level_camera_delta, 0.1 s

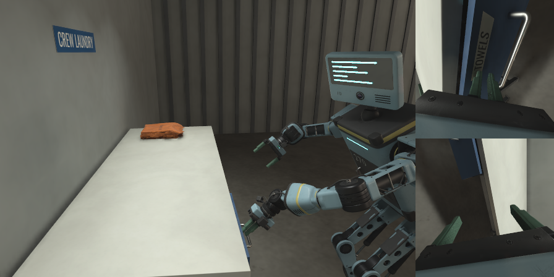R 291 568 1456, -77 64 -7, -63 -77 -4, 110. L 150 754 1056, -69 72 -3, 72 69 3, 13. Base. Camera 1489, -1 29 96, 100 2 0

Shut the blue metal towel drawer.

R500500500 L500500500500500500501 B500500500
